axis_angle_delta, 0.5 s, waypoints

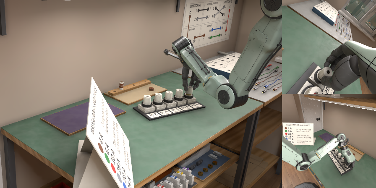R 479 -307 88, 0 -1 -100, -29 -96 1, 25, tips 20 33 149, 31 77 150, 8 78 150, -13 51 68. Base. Camera -129 1282 723, 45 -81 -38, -86 -51 8

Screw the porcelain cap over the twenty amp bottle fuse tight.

position: 0.0 -0.1 0.0; rotation: 0.04 0.00 1.00 11.1; gripper: 2.7; thumb: 0.0 -0.1 0.0; index: 0.0 0.1 0.0; middle: 0.0 0.1 0.0; ring: 0.0 -0.1 0.1
base: 0.0 0.0 0.0
